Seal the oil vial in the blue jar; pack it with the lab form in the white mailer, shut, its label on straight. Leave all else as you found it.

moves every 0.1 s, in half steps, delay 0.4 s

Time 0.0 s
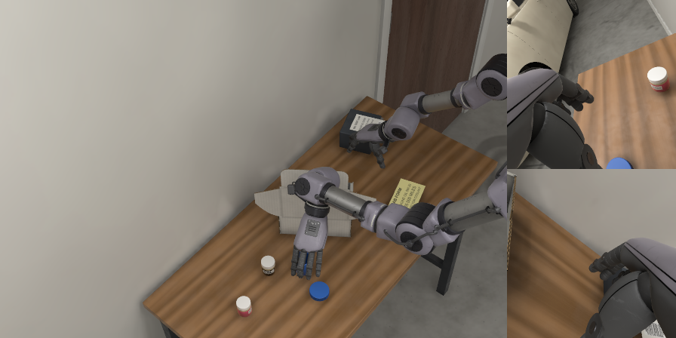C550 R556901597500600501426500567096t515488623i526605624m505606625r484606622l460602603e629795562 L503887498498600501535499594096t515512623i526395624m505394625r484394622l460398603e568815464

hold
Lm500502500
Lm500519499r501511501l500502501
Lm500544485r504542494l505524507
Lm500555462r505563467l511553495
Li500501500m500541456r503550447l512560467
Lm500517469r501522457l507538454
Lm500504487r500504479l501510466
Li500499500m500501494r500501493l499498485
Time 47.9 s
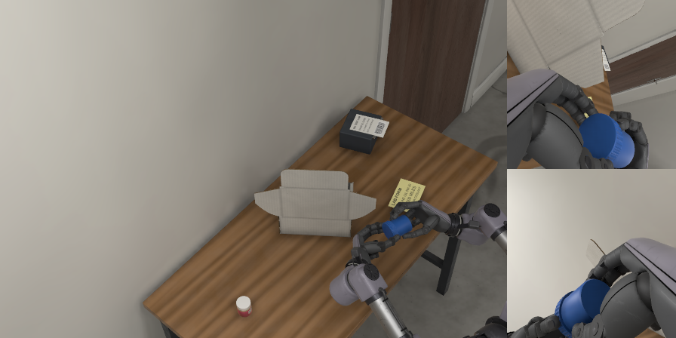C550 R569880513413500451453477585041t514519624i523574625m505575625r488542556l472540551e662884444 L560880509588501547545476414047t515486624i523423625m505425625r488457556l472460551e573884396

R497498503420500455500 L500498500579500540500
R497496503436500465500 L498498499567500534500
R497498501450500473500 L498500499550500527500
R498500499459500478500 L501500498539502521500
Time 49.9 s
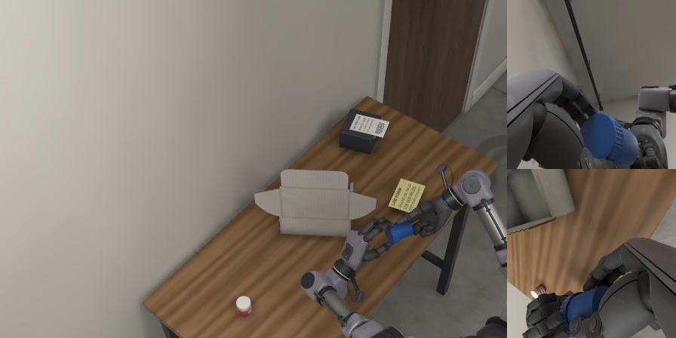C550 R569880514411500454489597522035t519523624i523570625m505576625r488543556l472540551e645877456 L560880509588499547513596477047t516487624i523424625m505427625r488457556l472460551e547869418

R503500499t501500500i500501500
R504500499t500499500m500500499
R506500502t500497500i500502500m500502499
R520500509t499492500i501507500m500505499r500499503l500499502 Lt502470495i500515497
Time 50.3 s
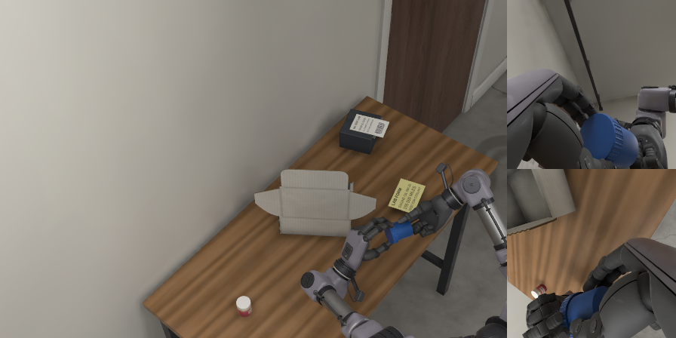C550 R569880514411500454489597521038t518521624i523571625m505578626r488543556l472540551e645877456 L560880509588499547513596477047t514487624i523425625m505426626r488457556l472460551e547869418

R536500518t498490500i501512500m500510499r500499505l500499504
R558498529t497491500i501512500m500507500r500499505l500499504 L499502502497500503500t505470495i500515497
R568496537503498499500i501507500m500503500r500499505l500499505 L498504499494500506500t505469494i500515497
R566490536509496499500i500501500m500498500r500499505 L492512498482502515500t506468493i500515497
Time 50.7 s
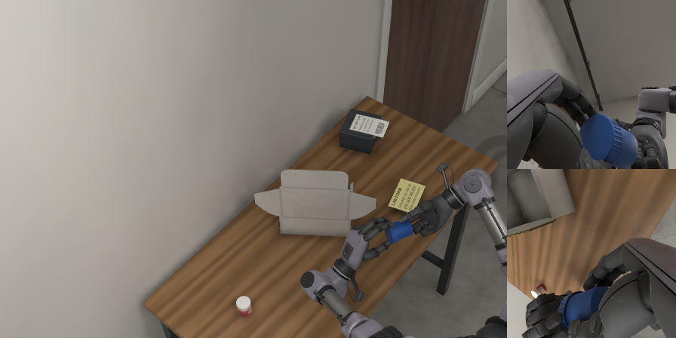C550 R570880514411500454488597521043t519519624i523575625m505580625r488543556l472540551e647877457 L560880509588499547513596477047t512488624i523425625m505426626r488457556l472460551e547869418

R559484534513494498500i500498500m500497500r500499504l500499503 L487520496471504524500
R546480527518494495500m500497500l500499502 L479530493462504532500
R538476525523492495500 L473536491454500538500
R534476524525492493500i500499500 L468538488448492538500
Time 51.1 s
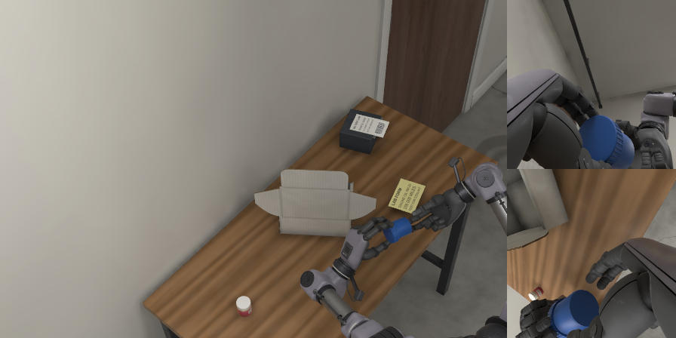C550 R582879520412501453489597522063t516510624i524587625m505588625r489541563l473539557e660877464 L560881509588503547510596474047t512488624i523425625m505427625r488457556l472460551e547870416

R533478521525492495500 L465536485449482534500
R533480521525490495500 L458536480450472530500
R533482521525490495500 L453534476453464527500
R531482521525490495500 L448530473458458520500
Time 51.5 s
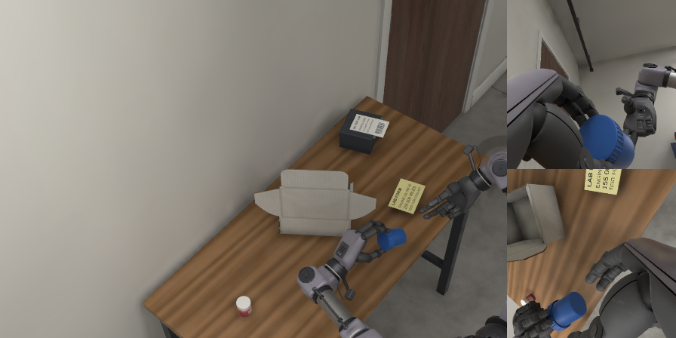C550 R591875526414510449490593535061t515509624i524585625m505585625r489540566l473538559e666875469 L555889507584536539488584448047t514488624i523425625m505427625r488457556l472460551e547874408

R532484519525490495500 L442526471461450517500
R530484518523488495500 L441520468467444512500
R528486517523488495500 L438514470472440508500
R528486517523488495500 L440508472479436501500
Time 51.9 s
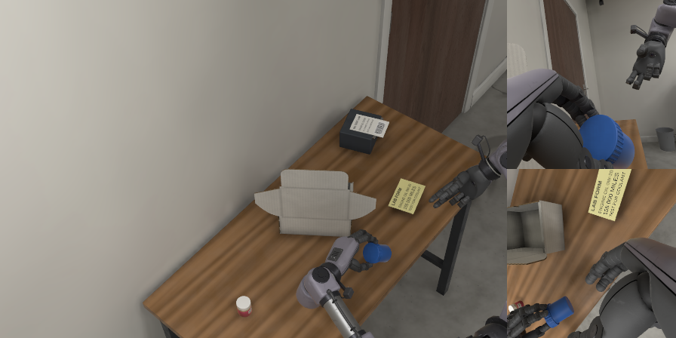C550 R598872530418522447491586550061t515509624i524584625m505585625r489540566l473538559e670873473 L546897503566565537487559420047t514488624i523425626m505426625r488457556l472460551e551880397

R529488516523490495500 L441504475486434498500
R527488515523488495500 L445496480493434496500
R527490515525488495500 L444492484496434494500t504469494i500516497m499514495
R524492516523488495500 L440484491502434494500
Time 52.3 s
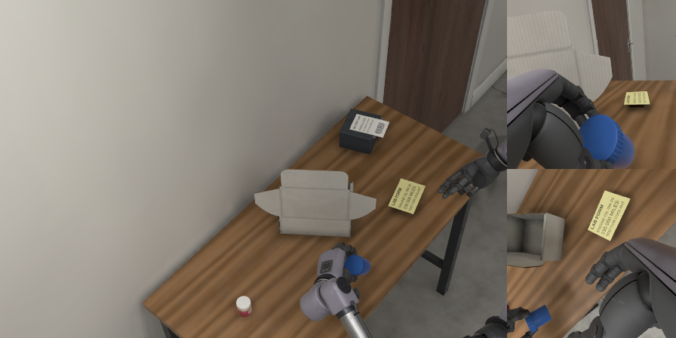C550 R604869534424534445489577563061t515509624i524584625m505585625r489540566l473538559e674871477 L532901497545578543518539410047t514488624i523425626m505426625r488457556l472460551e559884387

R524492516523488495500 L435478494507434498500
R525492514523486495500 L427474493511436504500
R523494514523486495500 L420470493513442513500
R524494512521486494500 L415466491512452523500
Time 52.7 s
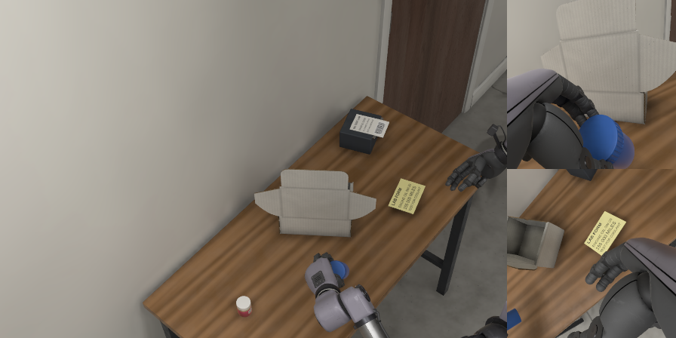C550 R610867537430546446486566574061t515509624i524584625m505585625r489540566l473538559e678870479 L520900493526579555558533425047t514488624i523425626m505427625r488457556l472460551e570885385

R521494513521486494500 L413462489511462531500
R522496511521486494500 L420464489508480540500t504470494i500515497m499513496
R522498511521486494500 L426470489504496547500
R520498511521486494500 L438478491497512549500
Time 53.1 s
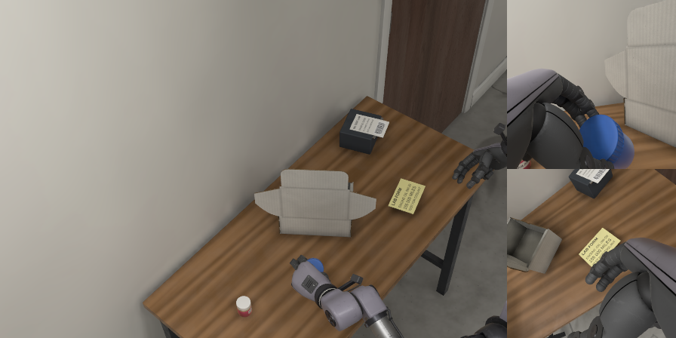C550 R615866540437557448481554582061t515509624i524584625m505585625r489540566l473538559e681868480 L503893492496574567581542459047t515488625i523425626m505427625r488457556l472460551e574885388

R520496511521486494500 L449482490494522546500
R516498509516488495500 L461486490491522535500
R513500506512490495500 L474492490493518523500e466492483
R511500506509492497500 L481494494493516517500e485496495
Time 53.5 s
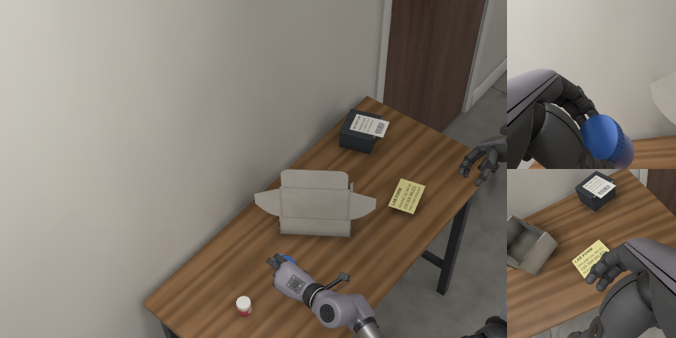C550 R620866543445567451475543587061t515509624i524584625m505585625r489540566l473538559e684867481 L486886489468566568570565470047t516488625i523425626m505427625r488457556l472460551e562885383

R511498506511492497500 L483496494493516517500
R511500506512492495500 L483498494492518518500
R513500506514490494500 L480498491489520520500
R513500506514488494500 L478498489487522521500
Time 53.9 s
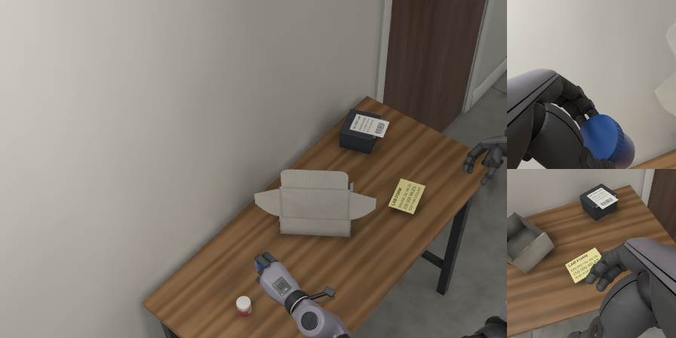C550 R624866544451575454469534589061t515509624i524584625m505585625r489540566l473538559e686866482 L479883487464562570548577457047t516488625i523425626m505427625r488457556l472460551e553883379

R516500509516486495500 L475500486484526524500
R516500509517486493500 L476502482482530524500
R515500507516488495500 L479504481481530521500
R509500505512492495500 L482506484482524515500
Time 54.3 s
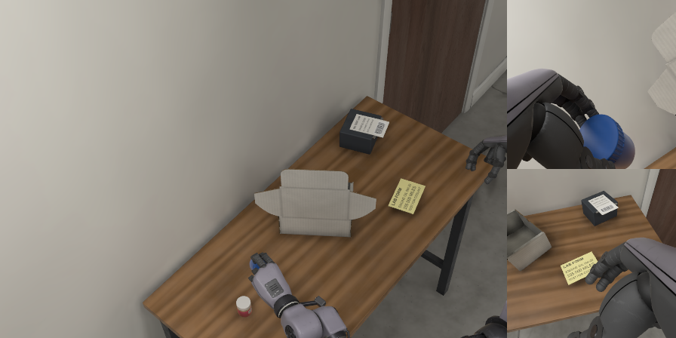C550 R626866546457580458464527589061t515509624i524584625m505585625r489540566l473538559e687866482 L475883486465561571531579447047t516488625i523425626m505427625r488457556l472460551e546881374

R508500502507496498500 L492504491489512507500t502470494i500515497m499513496
R504498501503498499500
hold
hold
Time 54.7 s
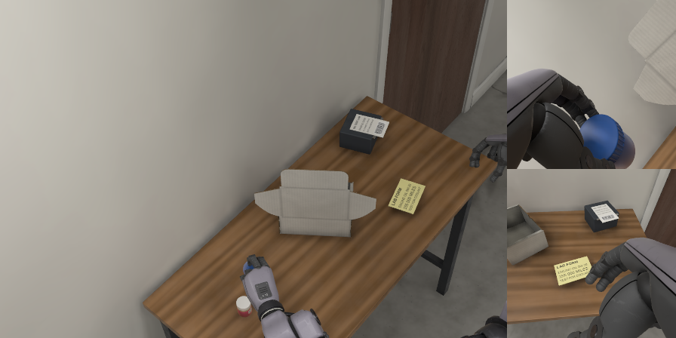C550 R629866548463586464457518588061t515509624i524584625m505585625r489540566l473538559e689866482 L470883482469565569507575434047t516488625i523425626m505427625r488457556l472460551e531874366

L498500499500502500500
B506500507
B518501520
B533502537
